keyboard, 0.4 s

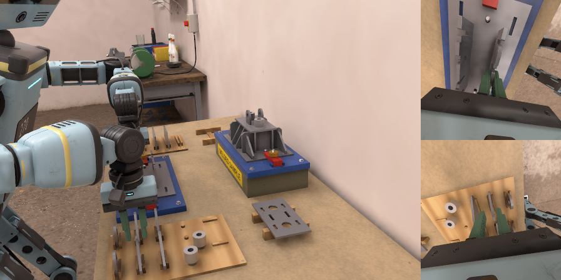R -194 442 676, 0 100 0, -97 0 -23, 23. L -282 461 1102, 0 100 0, -97 0 -23, 6. Base. Camera 536, -2 33 94, 100 7 0

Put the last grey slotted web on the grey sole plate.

L> d2 f2 w1 x6
